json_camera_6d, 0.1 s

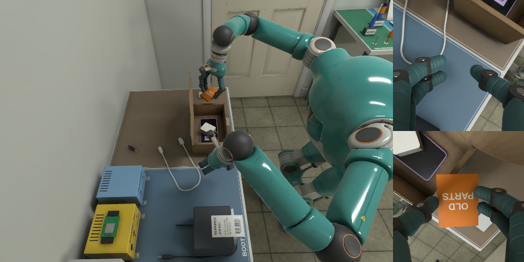R 57 -165 998, -16 72 68, -67 -58 46, 46, tips 0 -33 145, 12 27 146, -12 32 147. L 57 106 781, -18 30 94, 86 -41 29, 30, tips 0 24 145, 12 -23 147, -12 -23 147. Base. Camera 763, -5 -65 -76
{"right": {"position": [0.057, -0.165, 0.998], "rotation": [-0.721, 0.385, -0.576, -0.675, -0.578, 0.458], "gripper": 0.046, "thumb": [0.000, -0.033, 0.145], "index": [0.012, 0.027, 0.146], "middle": [-0.012, 0.032, 0.147]}, "left": {"position": [0.057, 0.106, 0.781], "rotation": [-0.471, -0.862, 0.190, 0.865, -0.408, 0.294], "gripper": 0.030, "thumb": [0.000, 0.024, 0.145], "index": [0.012, -0.023, 0.147], "middle": [-0.012, -0.023, 0.147]}, "base": [0.000, 0.000, 0.000]}

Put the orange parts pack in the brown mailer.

{"right": {"position": [0.060, -0.126, 0.960], "rotation": [-0.711, 0.395, -0.582, -0.688, -0.564, 0.457], "gripper": 0.031, "thumb": [0.000, -0.021, 0.142], "index": [0.012, 0.020, 0.145], "middle": [-0.012, 0.018, 0.144]}, "left": {"position": [0.057, 0.106, 0.781], "rotation": [-0.472, -0.861, 0.191, 0.864, -0.408, 0.295], "gripper": 0.030, "thumb": [0.000, 0.024, 0.145], "index": [0.012, -0.023, 0.147], "middle": [-0.012, -0.023, 0.147]}, "base": [0.000, 0.000, 0.000]}
